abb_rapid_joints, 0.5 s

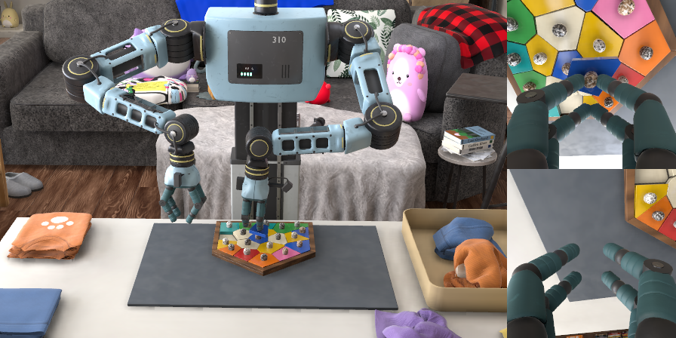R joints 68 60 -97 125 61 -74 -11, 365 -199 929, 7 -1 -100, 16 99 1, 24, tips 18 -20 131, 19 20 131, -19 20 131, -19 -20 131. L joints 55 17 -92 104 -125 83 84, 325 -26 888, -1 -7 -100, 100 -7 -1, 10, tips 19 12 130, 19 -14 130, -19 -7 128, -19 5 128. Torso joints 811. Base. Camera 2037 26 1755, -92 -3 -39, -3 100 0
T_ROB_R: MoveAbsJ [68.1,60.1,-97.1,125.4,61.0,-74.5,-10.5], vmax, fine, tool0;
T_ROB_R: g_MoveTo 24.2;
T_ROB_R: Set_thumb [18.4,-20.1,130.8];
T_ROB_R: Set_index [18.6,20.3,131.2];
T_ROB_R: Set_middle [-18.6,19.8,130.9];
T_ROB_R: Set_ring [-18.6,-19.9,130.8];
T_ROB_L: MoveAbsJ [54.9,17.4,-91.8,103.6,-124.9,82.6,83.7], vmax, fine, tool0;
T_ROB_L: g_MoveTo 9.6;
T_ROB_L: Set_thumb [18.7,11.7,130.2];
T_ROB_L: Set_index [18.6,-14.1,130.5];
T_ROB_L: Set_middle [-18.6,-6.5,128.1];
T_ROB_L: Set_ring [-18.6,5.2,128.1];
Set_torso [811.3];
Set_base [0.0,0.0,0.0];

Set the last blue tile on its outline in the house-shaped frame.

T_ROB_R: MoveAbsJ [68.1,69.2,-96.6,125.3,63.0,-71.7,-19.5], vmax, fine, tool0;
T_ROB_R: g_MoveTo 24.1;
T_ROB_R: Set_thumb [18.4,-20.0,130.9];
T_ROB_R: Set_index [18.6,21.0,131.2];
T_ROB_R: Set_middle [-18.6,19.9,130.8];
T_ROB_R: Set_ring [-18.6,-20.0,130.8];
T_ROB_L: MoveAbsJ [47.9,1.2,-92.1,93.0,-133.6,85.5,111.4], vmax, fine, tool0;
T_ROB_L: g_MoveTo 0.0;
T_ROB_L: Set_thumb [18.7,2.6,126.0];
T_ROB_L: Set_index [18.6,1.1,124.0];
T_ROB_L: Set_middle [-18.6,1.8,123.8];
T_ROB_L: Set_ring [-18.6,-3.4,124.0];
Set_base [-0.2,0.2,0.0];
